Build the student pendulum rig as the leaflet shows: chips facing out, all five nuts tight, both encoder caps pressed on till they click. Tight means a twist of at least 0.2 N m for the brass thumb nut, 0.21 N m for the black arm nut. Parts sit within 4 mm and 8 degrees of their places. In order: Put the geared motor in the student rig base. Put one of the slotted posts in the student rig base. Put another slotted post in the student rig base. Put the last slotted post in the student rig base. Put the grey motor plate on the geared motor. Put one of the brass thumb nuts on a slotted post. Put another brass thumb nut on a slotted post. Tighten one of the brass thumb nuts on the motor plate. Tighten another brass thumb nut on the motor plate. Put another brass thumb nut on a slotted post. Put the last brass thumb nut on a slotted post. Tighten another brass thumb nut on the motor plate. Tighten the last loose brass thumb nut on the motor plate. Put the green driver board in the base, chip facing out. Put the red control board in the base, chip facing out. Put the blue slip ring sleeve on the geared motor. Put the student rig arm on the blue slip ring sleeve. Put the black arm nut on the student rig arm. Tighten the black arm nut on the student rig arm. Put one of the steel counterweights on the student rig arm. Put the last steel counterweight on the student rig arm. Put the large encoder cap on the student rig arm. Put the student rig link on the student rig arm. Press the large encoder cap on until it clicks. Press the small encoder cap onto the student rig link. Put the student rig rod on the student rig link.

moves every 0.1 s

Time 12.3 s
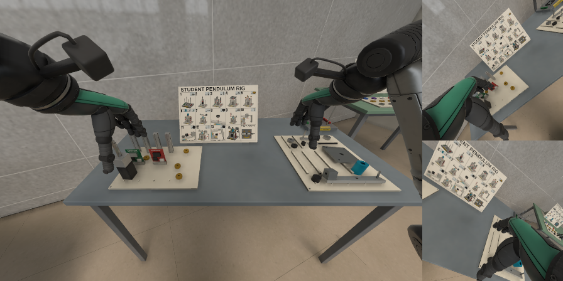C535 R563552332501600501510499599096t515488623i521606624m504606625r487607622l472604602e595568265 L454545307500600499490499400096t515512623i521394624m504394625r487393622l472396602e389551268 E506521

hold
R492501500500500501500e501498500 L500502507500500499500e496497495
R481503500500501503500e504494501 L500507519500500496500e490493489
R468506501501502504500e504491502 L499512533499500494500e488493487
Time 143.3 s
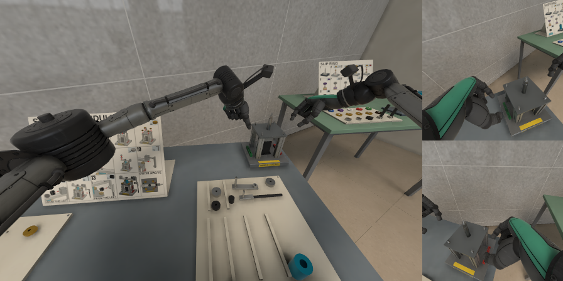C535 R581564370445584496490498599021t515521625i515572626m506543574r490541566l479539559e601544268 L530564366541591503509500400022t516479625i515427626m506456574r490460566l479461560e440533295 E506521

R468505477501497495500e522512478 L468488485501504505500
R461505473501496495500e520508477 L463486481500506506500
R456507470501496494500 L459484479500507508500
R455507470502496494500 L457483479500507508500e463489489
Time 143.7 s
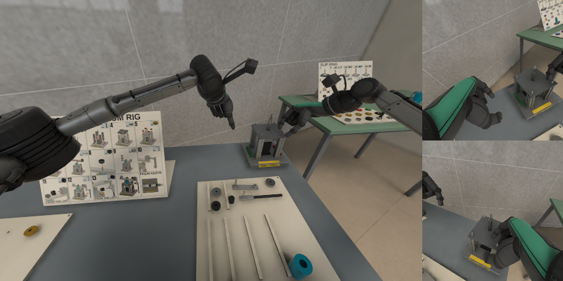C535 R565567359453588496485497599021t515521625i515572626m506543574r490541566l479539559e609549259 L514558358533595502501501400022t515479625i515427626m506456574r490460566l479461560e426531293 E506521

R455507470502495494500 L457484478500507508500e463491487
R456507469501495494500 L457485478500507508500e464492485
R456507469501495494500 L456484478500507508500e464493482
R456507470501495494500 L456484478500507508500e467493481
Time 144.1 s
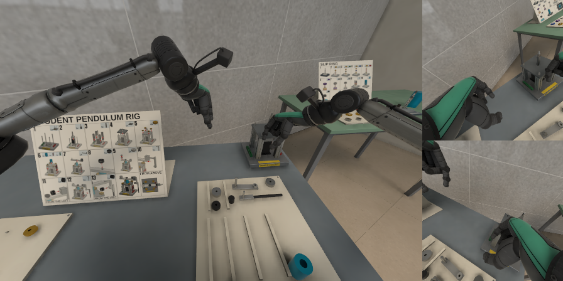C535 R546570346461592495478496597021t515521625i515572626m506543574r490541566l479539559e612550254 L495552349522598500491502400022t515479625i515427626m506456574r490460566l479461560e410528287 E506521

R455506470502496494500 L456483478500507508500
R455507469501496494500 L456485478500506508500
R456507470501495494500 L457484479500506508500
R456507471501495494500 L457484479500507508500
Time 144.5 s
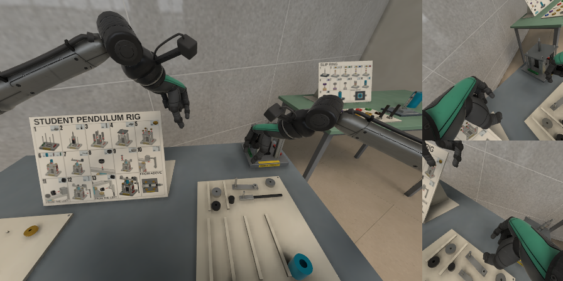C535 R527574334470595495471496596021t515521625i515572626m506543574r490541566l479539559e611551256 L477545340511599499482501402022t515479625i515427626m506456574r490460566l479461560e397526278 E506521

R456507470502496494500 L458485479500507508500
R456507469502496494500 L460485479500506508500
R456506470502495494500e481499520 L467487483500505506500
R456507470501495493500 L474491487500504505500e487496483
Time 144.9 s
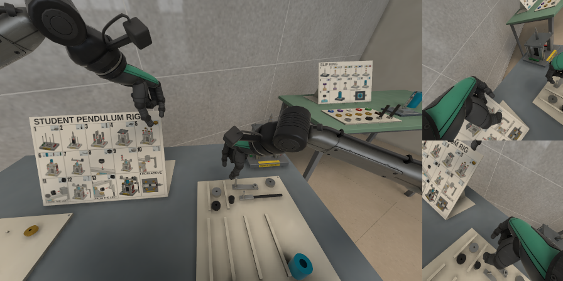C535 R509577321479598497465496594021t515521625i515572626m506543574r490541566l479539559e605551263 L461540332502600500474500404022t515479625i515427626m506456574r490460566l479461560e388526268 E506521

R456510470501496493500 L485495493499503503500e493497490
R457511471502496494500
R457513471502496494500
R458515471501496494500
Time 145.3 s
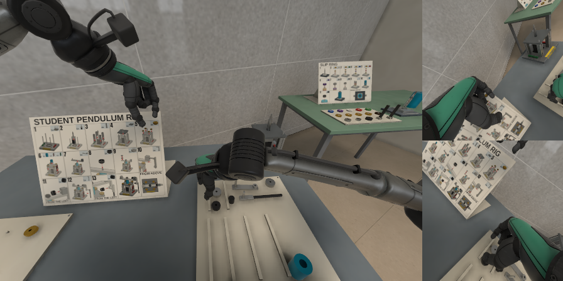C535 R491582308489599498460497591021t515521625i515572626m506543574r490541566l479539559e591552273 L458539331500600499472499404022t515479625i515427626m506456574r490460566l479461560e386525265 E506521

R458518471501496494500
R459521472502496494500
R461522473502496494500
R464522475502496495500e460504510
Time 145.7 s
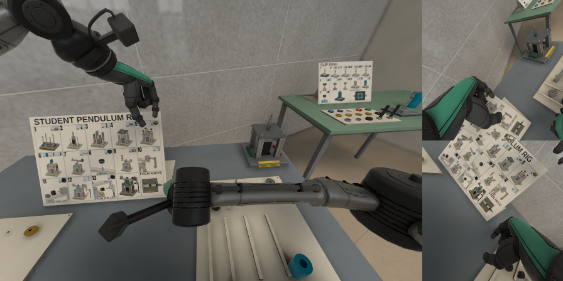C535 R474591297497600499454499589021t515521625i515572626m506543574r490541566l479539559e574555280 L458539331500600499472499404022t515479625i515427626m506456574r490460566l479461560e386525265 E506521

R470519479501497496500
R477514484501498497500
R487508491
R496503496
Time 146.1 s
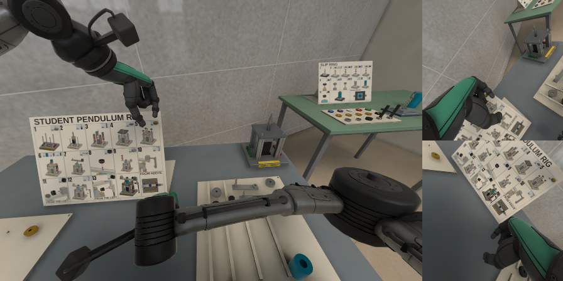C535 R466597291501600501452500588021t515521625i515572626m506543574r490541566l479539559e562557282 L458539331500600499472499404022t515479625i515427626m506456574r490460566l479461560e386525265 E506521

hold
hold
hold
Rt499496500i501505501m500501504
Rt499486501i501512501m499505523
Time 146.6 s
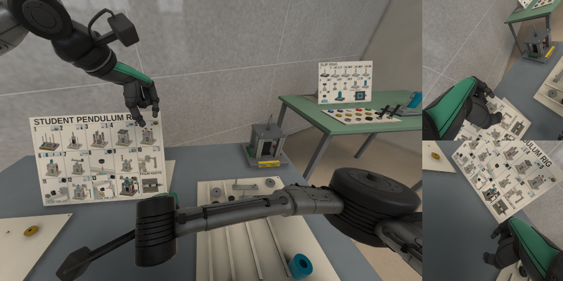C535 R466597291501600501452500588022t515521625i515573626m506543575r490541566l479539559e562557282 L458539331500600499472499404022t515479625i515427626m506456574r490460566l479461560e386525265 E506521

Rt500477501i504522501m498528544
Rt501475499i505527498m498548543
Rt501482497i506518498m501555525
Rt500489497i505510497
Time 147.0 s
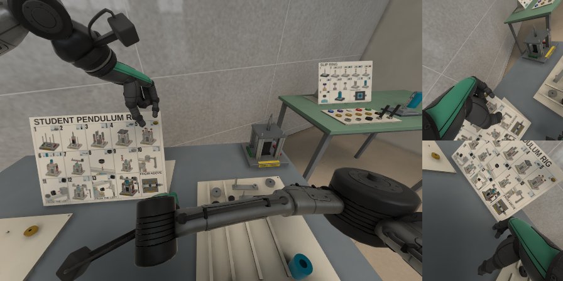C535 R466597291501600501452500588086t515494625i521602625m504589625r490541566l479539559e562557282 L458539331500600499472499404022t515479625i515427626m506456574r490460566l479461560e386525265 E506521

Rm502518500
hold
hold
Li500498500m500500501
Lt499508501i501490501m500500511
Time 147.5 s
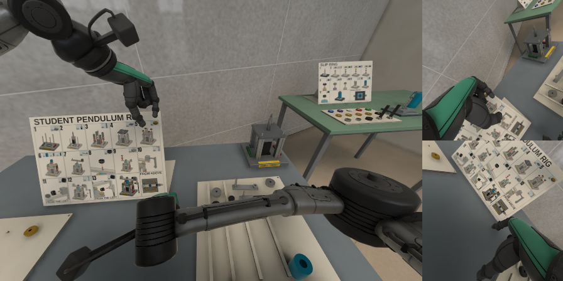C535 R466597291501600501452500588096t515488623i523602626m506606625r490541566l479539559e562557282 L458539331500600499472499404022t515479625i515427626m506456574r490460566l479461560e386525265 E506521

Lt499520501i501480501m499491532
Lt500524500i506474499m498462546
Lt501524497i506481498m499441536
Lt500516497i505488498m501450517
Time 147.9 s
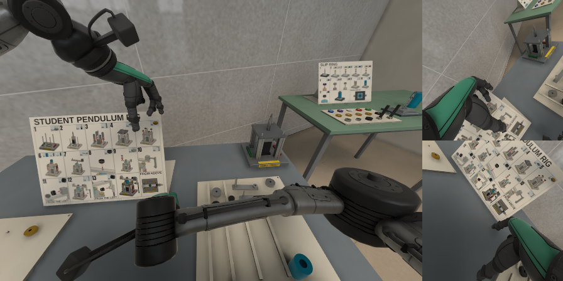C535 R466597291501600501452500588096t515488623i523602626m506606625r490541566l479539559e562557282 L458539331500600499472499404077t515504625i520400626m504422623r490460566l479461560e386525265 E506521

Li503495499m502475503
Lt500503499i502497499m502491499
hold
hold
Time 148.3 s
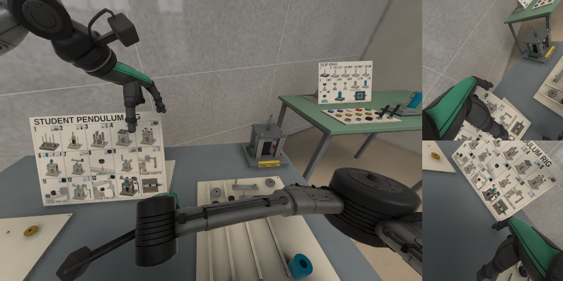C535 R466597291501600501452500588096t515488623i523602626m506606625r490541566l479539559e562557282 L458539331500600499472499404096t515512623i523397625m507395625r490460566l479461560e386525265 E506521

Lm500499500 B498503503
B495509509
B490516517
B485523526
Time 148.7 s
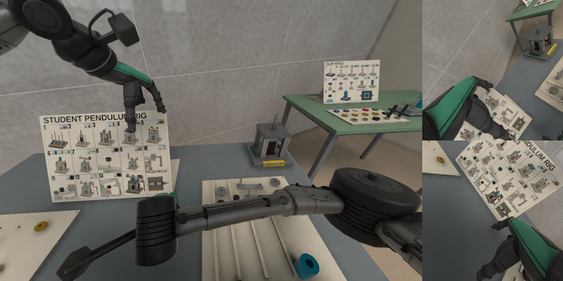C535 R466596291500600500452500588096t515488623i523602626m506606625r490541566l479539559e561557281 L458539331499600498472498404096t515512623i523398625m507394625r490460566l479461560e385525265 E506521

B480530533
B477535538
B474538542
B473541545
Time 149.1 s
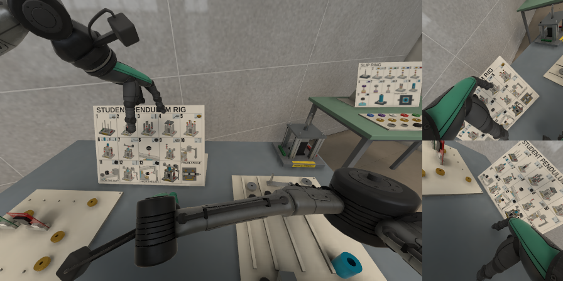C535 R466597291501600500452500588096t515488623i523602626m506606625r490541566l479539559e562557281 L458539331500600499472499404096t515512623i523398625m507394625r490460566l479461560e386525265 E506521

B472542546
B472541546
B474538543
B477534538
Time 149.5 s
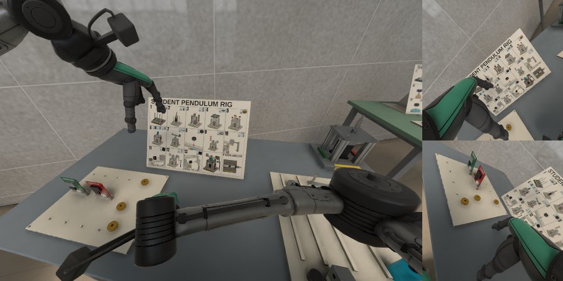C535 R466597291501600501452500588096t515488623i523602626m506606625r490541566l479539559e563557282 L458539331500600499472499404096t515512623i523398625m507394625r490460566l479461560e387525266 E506521

B481529532
B485523526
B490516518
B495508509
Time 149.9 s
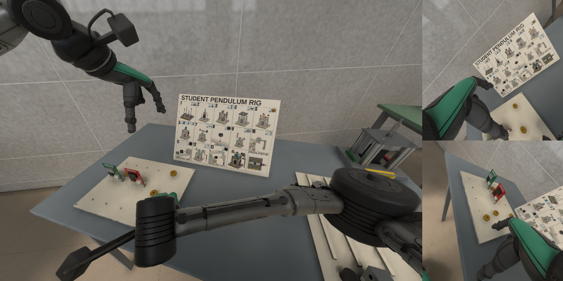C535 R466597291501600501452500588096t515488623i523602626m506606625r490541566l479539559e563557282 L459539331500600499472499404096t515512623i523398625m507394625r490460566l479461560e387526266 E506521

hold
hold
hold
hold
